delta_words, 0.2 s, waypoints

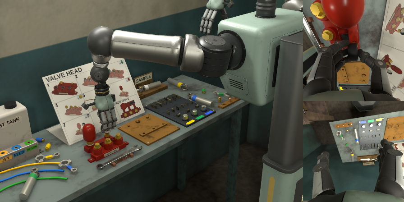R 286 477 1759, 0 100 0, -77 0 -64, 126, tips 0 -75 145, 23 74 147, 0 74 147, -23 74 147. L -213 801 1430, 4 100 -6, -53 7 85, 15, tips 0 17 144, 23 -19 147, 0 -16 146, -23 -11 145. Base. Camera 873, -1 43 90, 100 3 0

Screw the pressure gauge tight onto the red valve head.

R right 0r500500500 L right 1 up 1 tipaway 0 close 14t500491497i500507498m500506498r500503499 B500500500
